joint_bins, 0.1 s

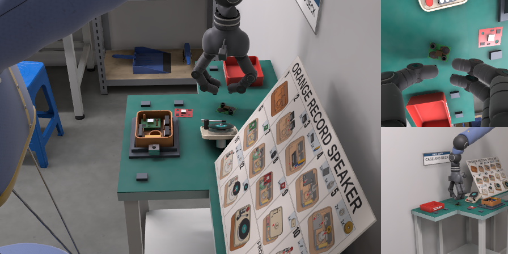R joints 122 4 -115 106 -60 25 27, 644 153 846, 0 0 -100, -96 26 0, 20, tips 0 -22 158, 15 21 160, -15 20 160. Torso joints 482. Camera 510 -900 1505, 4 81 -59, 100 -5 0

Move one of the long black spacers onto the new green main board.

126 128 127 128 129 125 128 34 128 128 128 128 128 128 128 128 128 128
